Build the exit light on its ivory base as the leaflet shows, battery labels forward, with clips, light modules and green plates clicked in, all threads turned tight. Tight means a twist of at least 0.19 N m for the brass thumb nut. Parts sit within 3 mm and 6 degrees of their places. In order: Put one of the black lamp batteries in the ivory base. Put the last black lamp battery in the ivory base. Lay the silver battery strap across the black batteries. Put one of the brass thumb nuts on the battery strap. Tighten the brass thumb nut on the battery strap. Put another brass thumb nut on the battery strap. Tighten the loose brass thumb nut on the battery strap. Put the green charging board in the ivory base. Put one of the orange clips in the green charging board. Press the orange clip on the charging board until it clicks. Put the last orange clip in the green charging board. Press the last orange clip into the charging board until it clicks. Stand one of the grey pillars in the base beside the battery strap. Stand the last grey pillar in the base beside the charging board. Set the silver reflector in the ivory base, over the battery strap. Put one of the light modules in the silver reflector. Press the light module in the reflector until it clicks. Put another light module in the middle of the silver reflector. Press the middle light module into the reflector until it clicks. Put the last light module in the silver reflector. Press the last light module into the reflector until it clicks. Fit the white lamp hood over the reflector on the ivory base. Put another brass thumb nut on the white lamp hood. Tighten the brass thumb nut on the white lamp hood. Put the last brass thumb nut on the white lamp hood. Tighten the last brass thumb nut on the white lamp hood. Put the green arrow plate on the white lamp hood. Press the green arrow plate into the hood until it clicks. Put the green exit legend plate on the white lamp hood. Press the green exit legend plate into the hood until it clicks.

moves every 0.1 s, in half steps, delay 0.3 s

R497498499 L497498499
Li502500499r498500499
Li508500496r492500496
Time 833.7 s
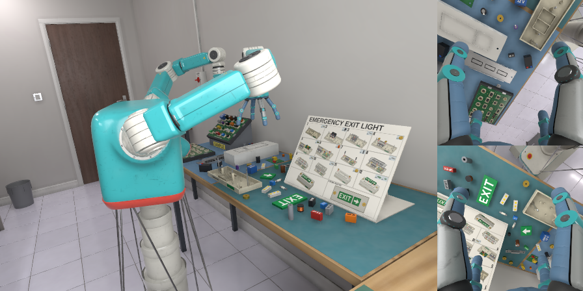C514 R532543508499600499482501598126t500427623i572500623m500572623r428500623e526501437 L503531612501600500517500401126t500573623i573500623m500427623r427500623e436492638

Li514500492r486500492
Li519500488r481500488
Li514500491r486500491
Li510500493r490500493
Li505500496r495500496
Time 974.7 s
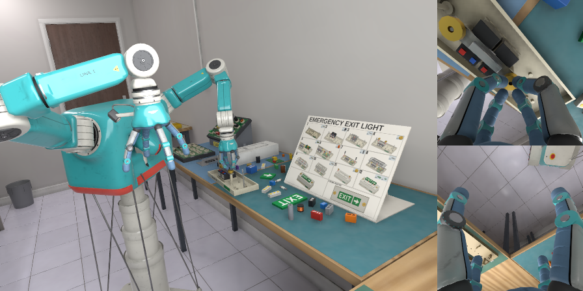C514 R462542412500600500583500556126t500427623i572500623m500572623r428500623e395505389 L504600558500600500586500552013t500513623i513500624m500487623r487500623e501497611

L498500501500466500500
L500500500500468500500
L500500500502468499500e500492487
L498500501502470499500e495478471
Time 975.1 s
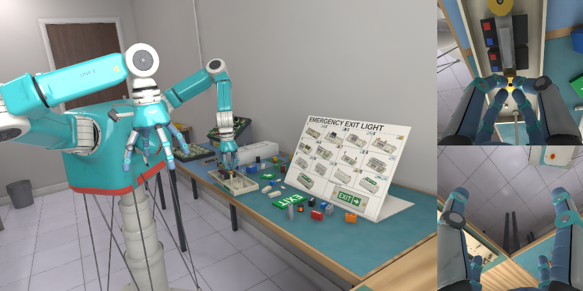C514 R462542412500600500583500556126t500427623i572500623m500572623r428500623e395505389 L504600558500600500545500589013t500513623i513500624m500487623r487500623e501497610

L492502497501470502500e482446427
L497502499500498500500e473436409
L501504502499556498500e491480469
L499506503498602501500e519542548
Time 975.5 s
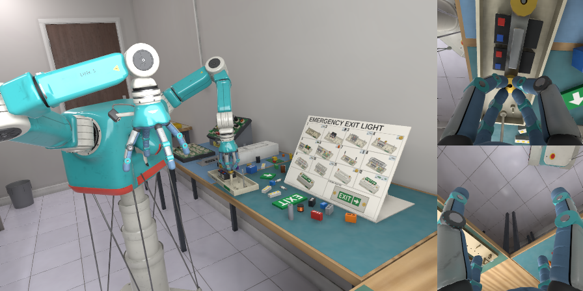C514 R462542412500600500583500556126t500427623i572500623m500572623r428500623e395504389 L503601558500600500523500597012t500513623i513500624m500487623r487500623e500495607

L497506504499618503500e531574585
L500504504501620502500
L499504503500620500500
L499504503500620500500
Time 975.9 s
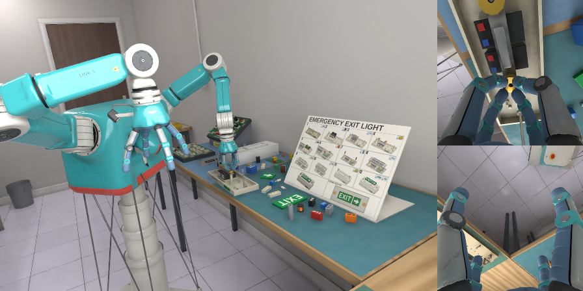C514 R462542412500600500583500556126t500427623i572500623m500572623r428500623e395505389 L504601557500600499564501577012t500513623i513500623m500487623r488500622e499490602

L499504503500620500500i499500499r498500502
L499504503500620500500
L499504503501620502500
L499504503501622502500i498500499r497500502e503508501
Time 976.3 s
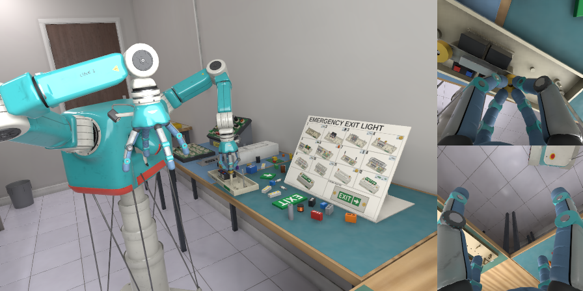C514 R462542412500600500583500556126t500427623i572500623m500572623r428500623e395504389 L504601557500600500600500499013t500513623i513500623m500487623r488500622e501498610

L499504503500620500500
L499504503500620500500r496500502
L499504503500620500500i497500499r496500503e503508501
L498504501500622500500r495500503
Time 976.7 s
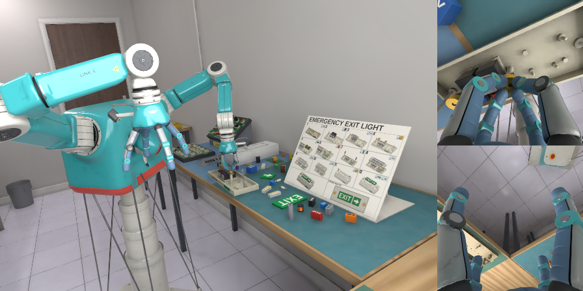C514 R462542412500600500583500556126t500427623i572500623m500572623r428500623e395505389 L504601557500600500561500421013t500513623i514500623m500487623r489500622e502500612

L498504501500620500500
L498504501500620500500i496500499e503508501
L498504501501620502500m500501500r494500503
L498506501501622502500
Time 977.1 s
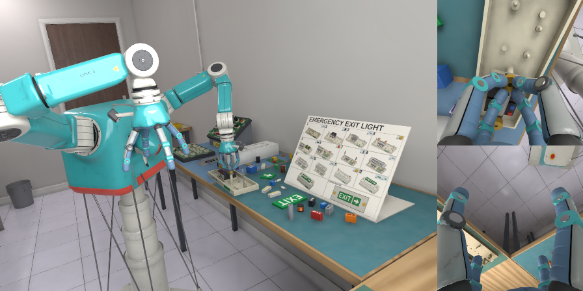C514 R462542412500600500583500556126t500427623i572500623m500572623r428500623e395505389 L504601557500600500478500403013t500513623i514500623m500487623r489500622e502501613

L496506502498622501500r494500503e503508501
L497506504498620501500i496500498r494500503
L497506504501620502500m500502499r493500503
L497506504501620502500e503508501
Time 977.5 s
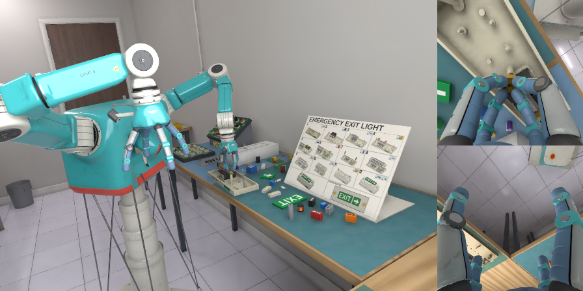C514 R462542412500600500583500556126t500427623i572500623m500572623r428500623e395505389 L504601557500600500410500457013t500513623i513500624m500486624r489500623e502502614

L497506504500620500500
L497506504500620500500r493500504
L497506504501620502500i495500498r492500504e504508503
L497506504501598502500m500503499
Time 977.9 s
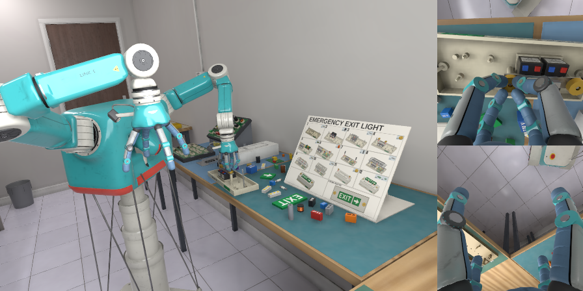C514 R462542412500600500583500556126t500427623i572500623m500572623r428500623e395505389 L504601557500600500409500542013t500513623i513500623m500486623r488500622e502503614

L497506504501552502500
L497506504501516502500
Lr492500504
hold
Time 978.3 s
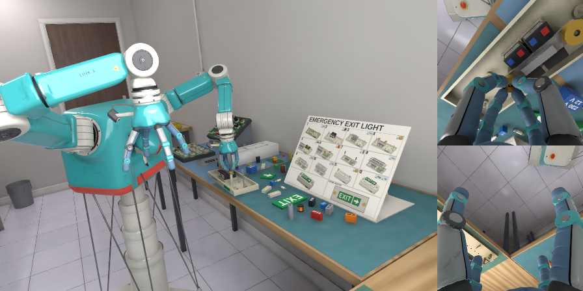C514 R462542412500600500583500556126t500427623i572500623m500572623r428500623e395504389 L504601557501600500463500593013t500513623i513500623m500486624r488500623e502503615

L499500503500478500500r491500504
L499490503500432500500m500504498e496492502
L500486504500396500500i496500498e495486503
L499492503500384500500i502500500m500499500r499500500e497490499
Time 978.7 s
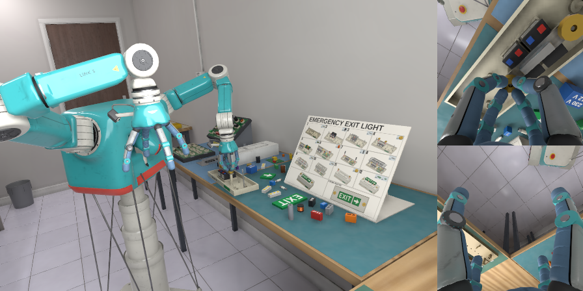C514 R462542412500600500583500556126t500427623i572500623m500572623r428500623e395505389 L504601557501600500460500592013t500513623i512500623m500487623r488500623e502504615

L498496501500380500500i503500501r505500497e499494498
L498498501500382500500m500498501r506500497
L498498501500382500500i502500501r505500498e499494494
L498498501500380500500
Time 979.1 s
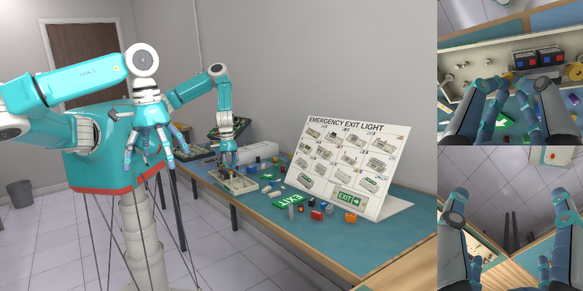C514 R462542412500600500583500556126t500427623i572500623m500572623r428500623e395504389 L504600558500600500410500543011t500513623i510500622m500489622r481500626e502502615

L499498498500380500500
L500498500502382499500e499492494
L498498501502382499500
L497496499501382497500
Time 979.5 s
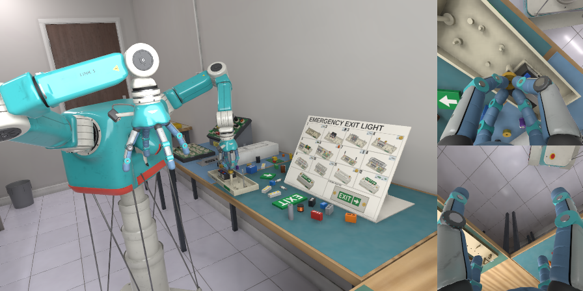C514 R462542412500600500583500556126t500427623i572500623m500572623r428500623e395504389 L504600558500600500410500456012t500513623i512500623m500488623r487500623e501501614

L498498501499382498500e498492492
L500498500500382500500
L500496500500380500500
L498496501499380498500e497492488
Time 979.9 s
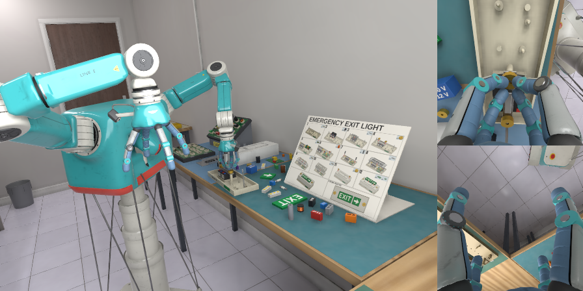C514 R462542412500600500583500556126t500427623i572500623m500572623r428500623e395505389 L504600558500600500477500403012t500513623i512500623m500488623r487500623e501500613

L498498501502382499500
L498498501502382499500
L500498500500380500500
L498498501500380500500e501502506
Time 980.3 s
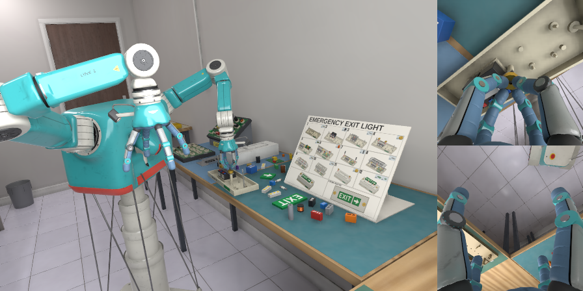C514 R462542412500600500583500556126t500427623i572500623m500572623r428500623e395504389 L504600558500600500562500421012t500513623i512500623m500488623r487500623e501497612

L498498501502382499500
L498498501502382499500
L500496500499382498500
L500498500499382498500
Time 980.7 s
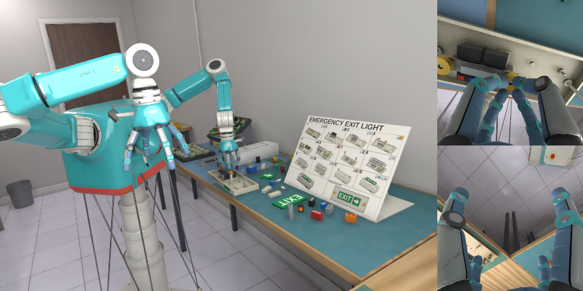C514 R462542412500600500583500556126t500427623i572500623m500572623r428500623e395505389 L504600558500600500600500499012t500513623i512500623m500488623r487500623e501497611

L498500501500398500500
L498502501500430500500
L498502501500458500500e499494489
L498500501500468500500
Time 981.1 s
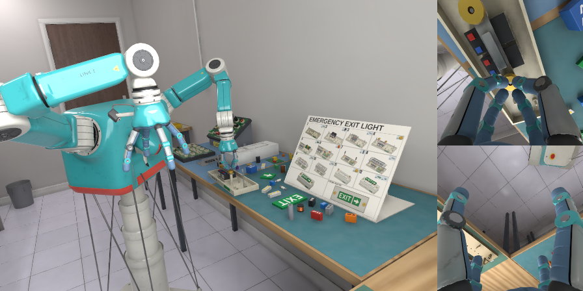C514 R462542412500600500583500556126t500427623i572500623m500572623r428500623e395505389 L504600558500600500565500576012t500513623i512500623m500488623r487500623e500496610

L500500500502468499500
L500500500502468499500e498490483
L495500498501470502500e491472460
L495500498498480501500e476444420
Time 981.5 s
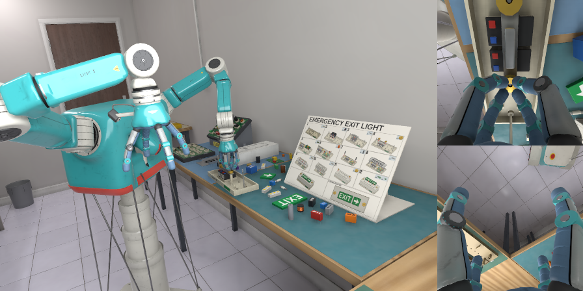C514 R462542412500600500583500556126t500427623i572500623m500572623r428500623e395505389 L504601558500600500536500593012t500513623i512500623m500488623r487500623e500495609

L500502500500532500500
L501504502500588500500e512528525
L500506504498614501500e528568580
L500504504500618500500e523566573
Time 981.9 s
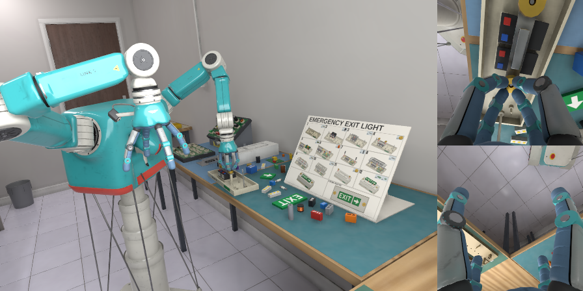C514 R462542411500600500583500556126t500427623i572500623m500572623r428500623e395504389 L503601557500600500530500595012t500513623i512500623m500488623r488500623e498488597

L499504503500620500500
L499504503500620500500r498500502
L499504503500620500500r497500502
L499504503500622500500e504508503
